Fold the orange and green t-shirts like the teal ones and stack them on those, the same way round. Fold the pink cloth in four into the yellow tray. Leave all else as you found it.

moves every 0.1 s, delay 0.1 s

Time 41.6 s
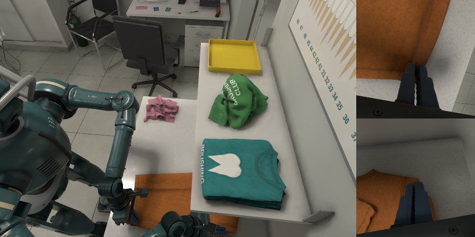C551 R544705291580560504508496400002e436672246 L463717298525593473498473404005e453649385

R500489541498497497500 L500496510490498500500
R500492542 L499497511490498500500
R499496542498498499500 L499498511490499501495
R499500542498497500500 L500499511490499501500
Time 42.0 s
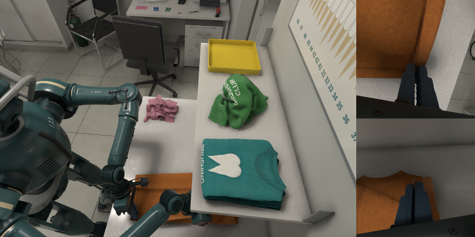C551 R544701306582557505511493401002e441671254 L463716302526589462499461408005e455650396

R500504541498497500500 L500501511490499500500
R500507540499497500500 L500502510491499500500
R499510535498498500500 L500503509491499500500
R499514531498498501500 L500503508491499500500
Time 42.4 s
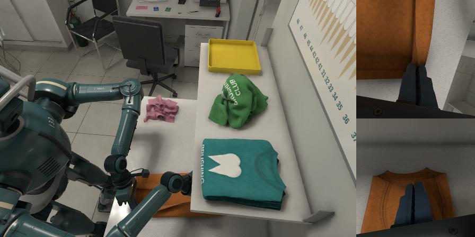C551 R543703325582557507515491402002e445672265 L463716307526582449501447415003e456653407

R500516526498498501500 L500504507491499500500
R500517522499497502500 L500504506492499500500e498509516
R499517517499498502500 L500505504493499500500
R499518513498498502500 L500505503494499500500
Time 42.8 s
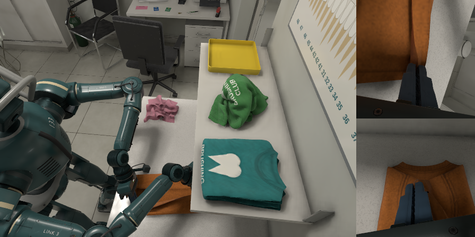C551 R543709335580559508519489402002e447674274 L463717309527575440502437422003e455658415

R500516510 L499505502494500500500
R500516506499498502500 L499504502494500499500
R500513503499499502500 L500504501495500500500
R500511501499499502500 L500504500496500500500
